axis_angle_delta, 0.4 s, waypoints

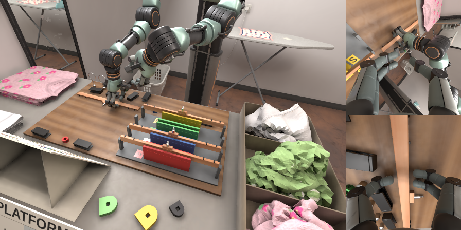R 560 -165 838, 0 0 -100, 97 24 0, 36, tips 0 -27 129, 12 26 131, -12 26 131. L 595 -10 1060, -18 -68 -71, -18 -69 71, 24, tips 0 21 145, 12 -20 147, -12 -20 147. Base. Camera 1055 423 1397, -67 -37 -64, -53 85 6

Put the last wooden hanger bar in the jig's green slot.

right position: 0.0 -0.1 -0.9; rotation: 0.17 -0.97 0.18 0.2; gripper: 3.6; thumb: 0.0 0.0 0.0; index: 0.0 0.0 0.0; middle: 0.0 0.0 0.0
left position: 0.0 0.0 0.0; thumb: 0.0 0.0 0.0; index: 0.0 0.0 0.0; middle: 0.0 0.0 0.0
base: 0.0 0.0 0.0
